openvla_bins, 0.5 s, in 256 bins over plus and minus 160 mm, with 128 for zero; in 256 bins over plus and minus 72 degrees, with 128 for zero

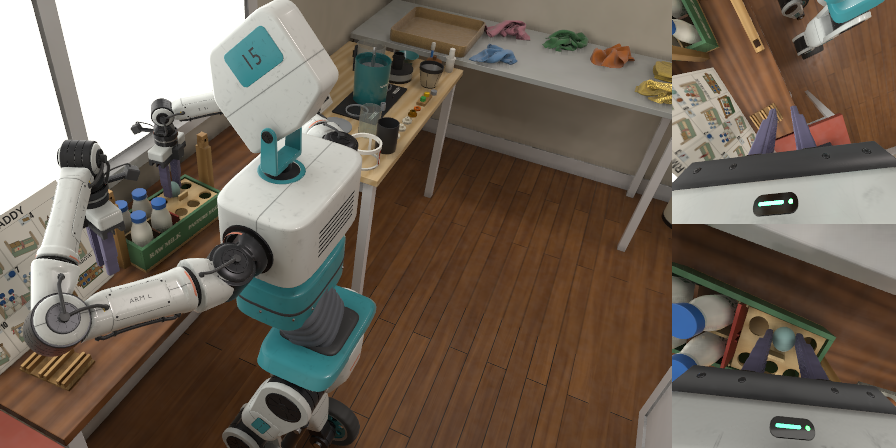R -493 -107 1776, -7 76 64, 29 -60 75, 42. L -467 81 1204, -7 77 64, 74 47 -49, 26. Base. Camera 1184, 6 -77 -64

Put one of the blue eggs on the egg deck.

128 128 128 128 128 128 112 128 128 128 128 128 128 51 128 128 128
